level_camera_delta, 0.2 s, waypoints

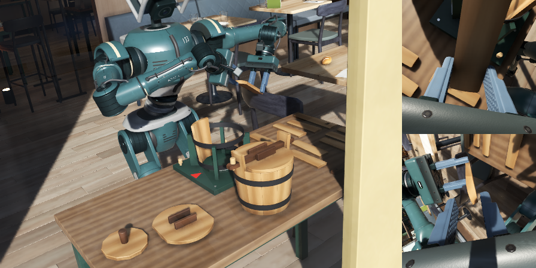R 68 438 1416, 46 57 68, -33 82 -47, 30. L 145 526 1528, -32 82 -47, -83 0 56, 39. Base. Camera 756, -4 41 91, 99 11 0

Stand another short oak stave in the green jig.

R505508505501499499500 L500500500500500500461 B500500500
